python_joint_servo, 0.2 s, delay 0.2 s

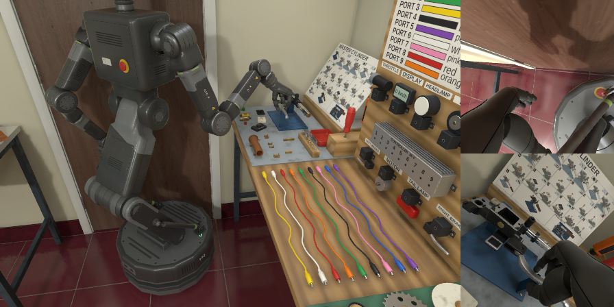R joints 10 15 13 112 -10 -91 28, 424 -431 925, 1 -7 -100, 71 -70 6, 10, tips 16 29 125, 15 65 126, 6 44 71, -10 41 64, -21 39 58. L joints -44 6 1 76 3 -39 89, -70 258 531, -11 -55 -83, 5 -84 54, 96, tips 15 12 123, 21 -106 124, 4 -106 125, -13 -107 122, -28 -104 102. Torso joints 384. Base. Camera -747 -974 1484, 69 49 -54, 58 -82 0
right.servo_j([0.170, 0.269, 0.235, 1.959, -0.171, -1.596, 0.496])
right.gripper.move(0.010)
right.move_thumb(0.016, 0.029, 0.125)
right.move_index(0.015, 0.065, 0.126)
right.move_middle(0.006, 0.044, 0.071)
right.move_ring(-0.010, 0.041, 0.064)
right.move_little(-0.021, 0.039, 0.058)
left.servo_j([-0.770, 0.112, 0.025, 1.331, 0.059, -0.684, 1.557])
left.gripper.move(0.096)
left.move_thumb(0.015, 0.012, 0.123)
left.move_index(0.021, -0.106, 0.124)
left.move_middle(0.004, -0.106, 0.125)
left.move_ring(-0.013, -0.107, 0.122)
left.move_little(-0.028, -0.104, 0.102)
torso.move(0.384)
base.move(0.000, 0.000, 0.000)

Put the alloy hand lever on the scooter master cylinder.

right.servo_j([0.200, 0.281, 0.238, 1.986, -0.164, -1.652, 0.477])
right.move_index(0.015, 0.064, 0.126)
right.move_middle(0.006, 0.044, 0.073)
right.move_ring(-0.010, 0.040, 0.065)
right.move_little(-0.021, 0.039, 0.059)
